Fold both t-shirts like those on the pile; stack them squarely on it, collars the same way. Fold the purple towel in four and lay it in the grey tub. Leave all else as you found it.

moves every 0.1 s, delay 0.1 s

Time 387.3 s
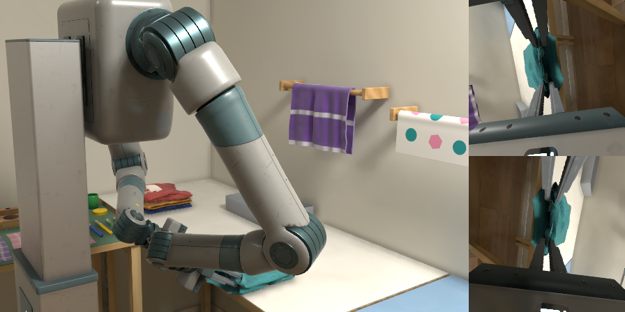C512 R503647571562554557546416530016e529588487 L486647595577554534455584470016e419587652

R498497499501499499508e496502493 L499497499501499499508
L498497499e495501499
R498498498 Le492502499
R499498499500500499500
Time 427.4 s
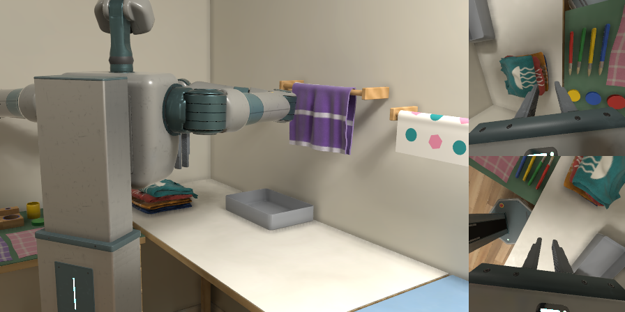C512 R456599692500600499557501582028e539544677 L395618740530592525429539442042e293545705

hold
hold
hold
R500499498 L500499498
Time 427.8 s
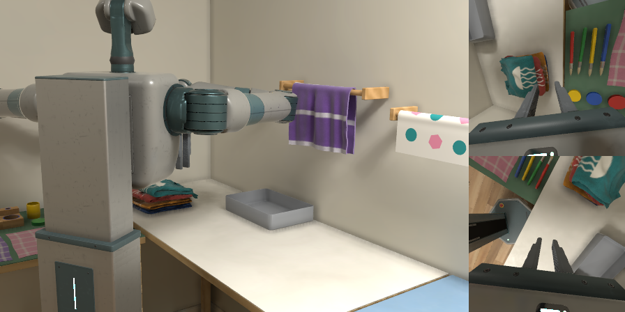C512 R457600693500600499557501582028e540544677 L396618740530592525429539442042e293545706

hold
L501499499
hold
hold
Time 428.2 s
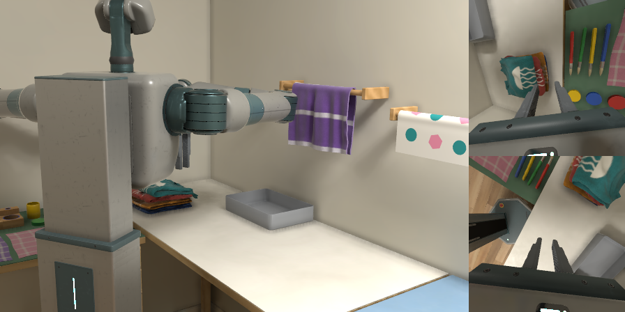C512 R457600693500600499557501582028e540544677 L396618740530592525429539442042e293545706

hold
hold
hold
hold
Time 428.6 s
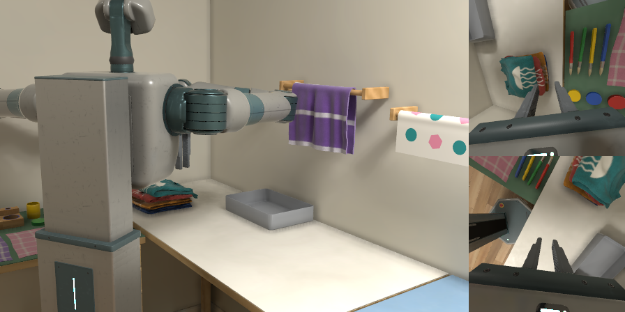C512 R457600693500600499557501582028e540544677 L396618740530592525429539442042e293545706

hold
hold
hold
L503499501
L506500503501500499500
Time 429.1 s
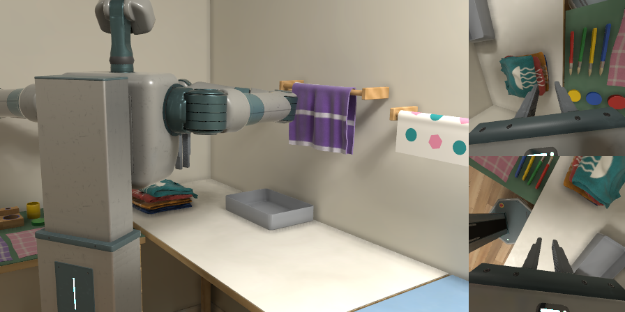C512 R457600693500600499557501582028e540544677 L396618740530592525429539442042e293545706

L510502506501501498500
L513503508502501498500
L514504509502501498500
L514505510502501497500
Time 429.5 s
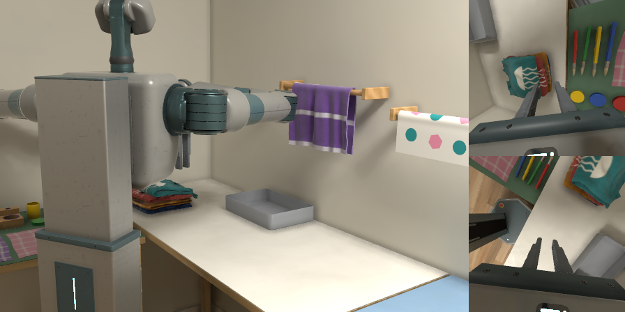C512 R457600693500600499557501582028e540544677 L398619742532591526429541443042e295546707

L514506509502502497500
L514507509502502497500
L513508508503501497500
L513509508503501497500
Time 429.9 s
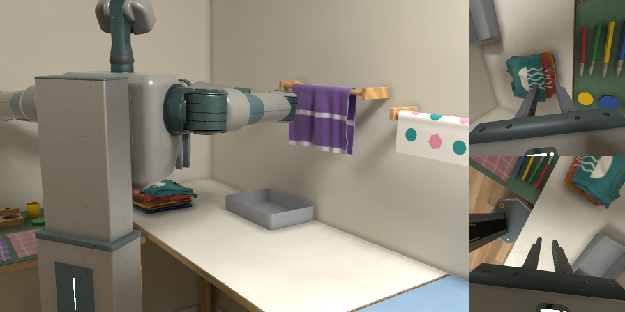C512 R457600693500600499557501582028e540544677 L403622746535590527429544445042e297548710

L512510507503501497500
L512511506
L510512505501501498500
L510513504
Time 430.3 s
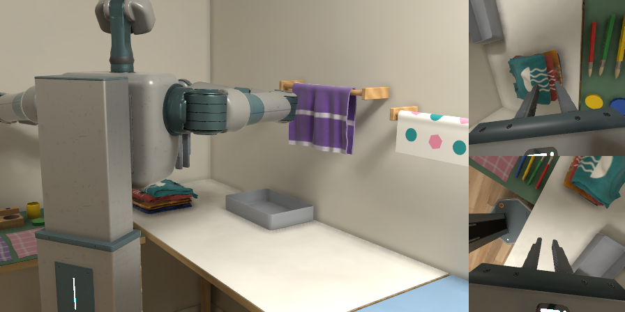C512 R457600693500600499557501582028e540544677 L407625749538588529430548447042e300551712

L508515504501500499500
L508514504
L506512502
L504509501
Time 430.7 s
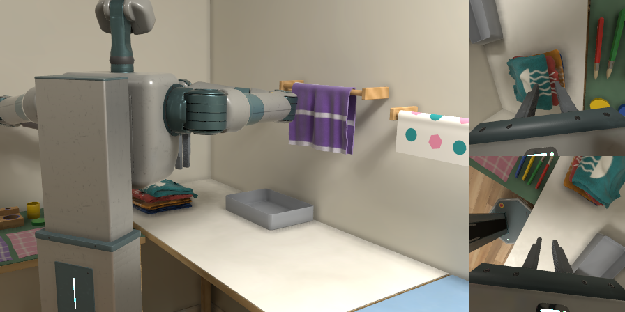C512 R457600693500600499557501582028e540544677 L410631751540587530431549448042e302554714

L502505500
hold
hold
hold
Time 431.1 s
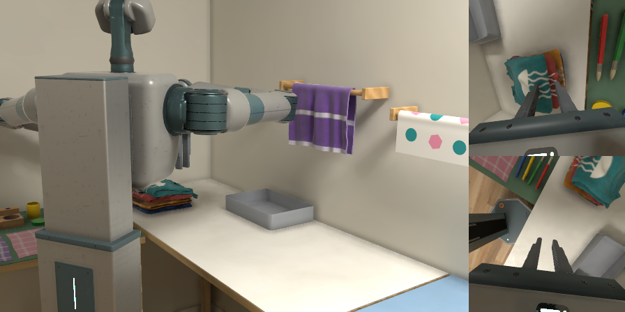C512 R457600693500600499557501582028e540544677 L411634751540587530431550448042e304555714

hold
hold
L501499499
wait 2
L501499499501500500497
L501499499501500499494
L502499500
L502500500500500500497
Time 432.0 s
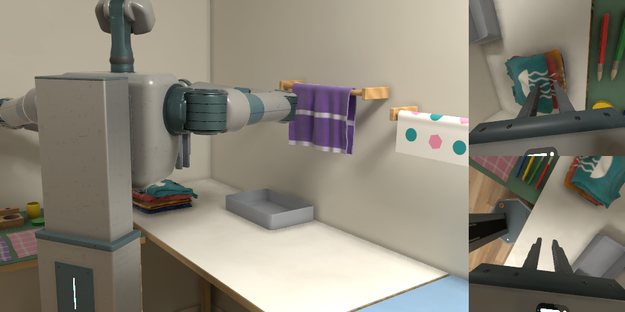C512 R457600693500600499557501582028e540544677 L412634751540586530431550448036e304556714

L503500500
L503501500500500500497
hold
L502500500500500500494
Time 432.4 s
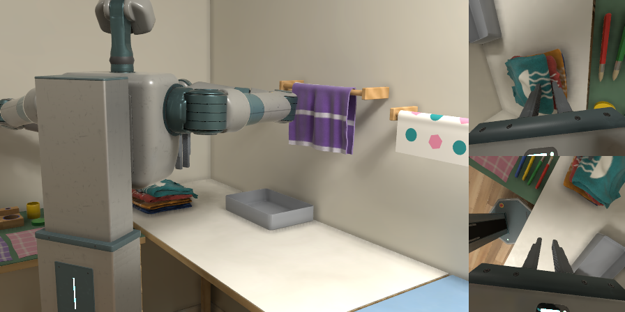C512 R457600693500600499557501582028e540544677 L412634752540586530431550448030e304556715

L502500500
L503500501500500500492
L503500501
L503500500500500500493
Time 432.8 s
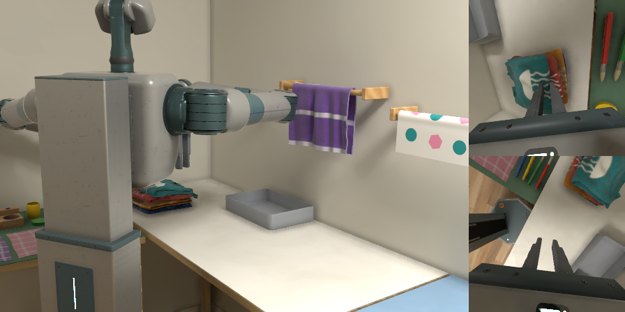C512 R457600693500600499557501582028e540544677 L413635752540586530431550448016e305556715

L503500500
L502500500501500500497
L502500500
L501500499500500500504
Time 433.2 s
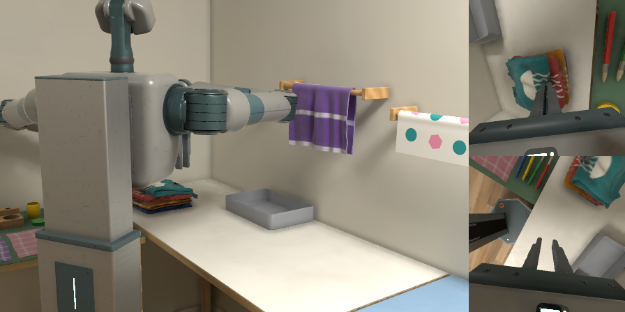C512 R457600693500600499557501582028e540544677 L414635753540586530431551448005e306557716

hold
L500499499500500500495
hold
hold
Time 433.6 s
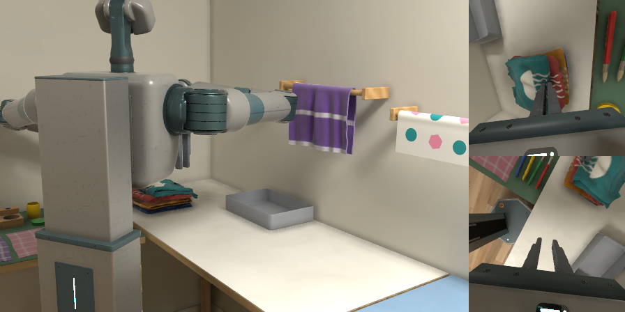C512 R457600693500600499557501582028e540544677 L414635753540586530431550448005e306557716

L501499499
hold
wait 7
L500497499
L500496498
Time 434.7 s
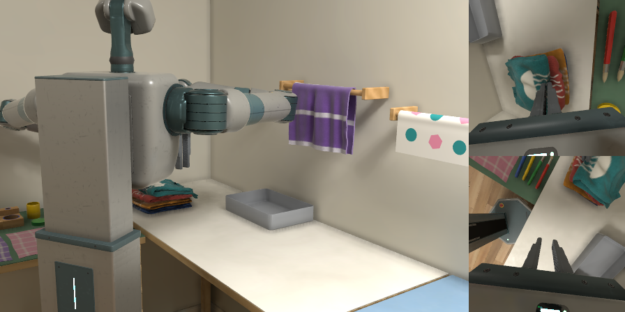C512 R457600693500600499557501582028e540544677 L414635753540586530431551448005e306557716

L499494498
L498493497500500501500
L496494496
L495496495
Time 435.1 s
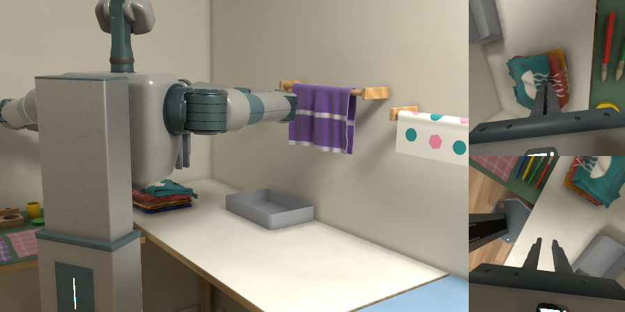C512 R457600693500600499557501582028e540544677 L413633753540586530431550448005e305556716

L494498495
L494499495
L494499494
L494500494
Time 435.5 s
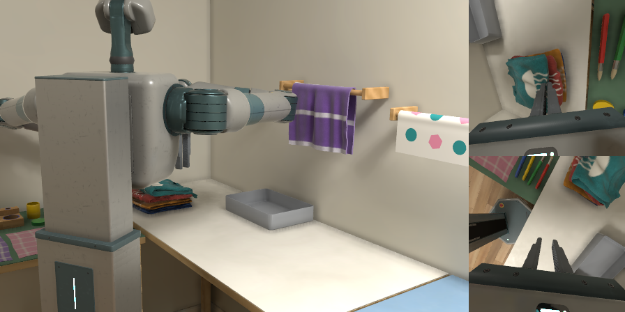C512 R457600693500600499557501582028e540544677 L411633751540587530431550448005e304555714

L495500495
L496500496
hold
hold
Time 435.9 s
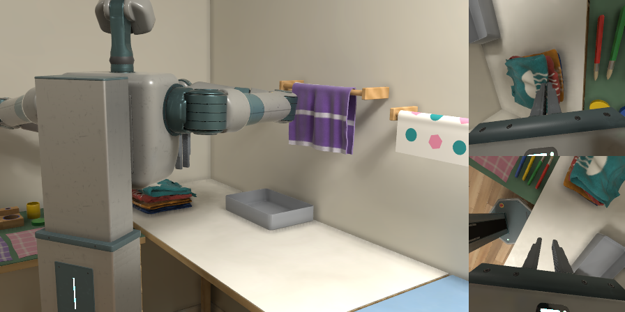C512 R457600693500600499557501582028e540544677 L410633750540587530431550448005e302555713

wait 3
L499499498
L498499497
L496499496
L496499495
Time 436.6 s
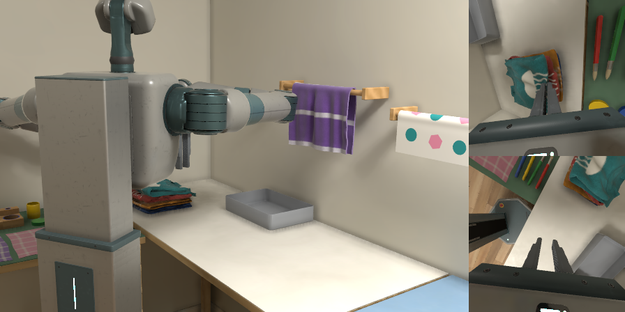C512 R457600693500600499557501582028e540544677 L409633750540587530431550448005e301555712

L495499495
L496500496
L496500496499500500500
L496500496
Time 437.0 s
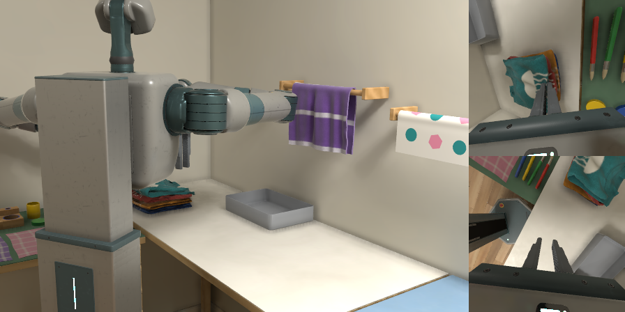C512 R457600693500600499557501582028e540544677 L407634749540587530431550448005e300555711

hold
hold
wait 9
L500501498501500500500
L500502498501500500512
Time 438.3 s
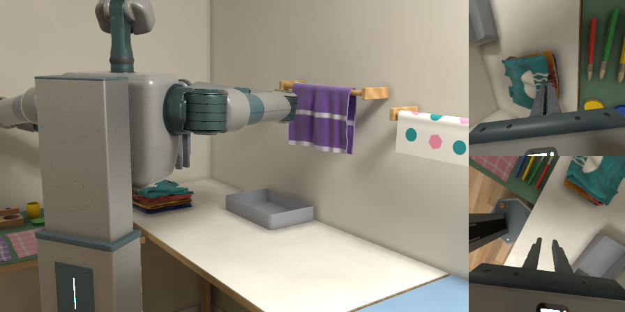C512 R457600693500600499557501582028e540544677 L406634748540587529431550448005e299554710

L500502498
L500500498501500500514
L499498498
L498495497500500500503
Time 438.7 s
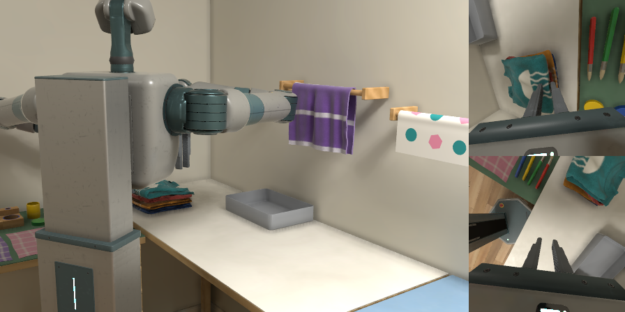C512 R457600693500600499557501582028e540544677 L406635748540587530431550448021e299555710

L498493497
L498493498
L499495498
hold
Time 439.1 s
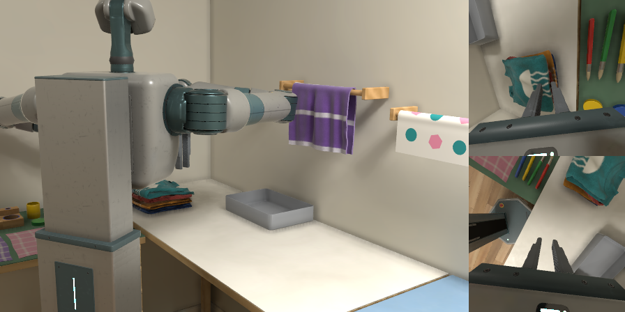C512 R457600693500600499557501582028e540544677 L405633747540587530431550448024e298554709

hold
hold
L497493497500500501500
L493487494498500502504
L490476493497500505500
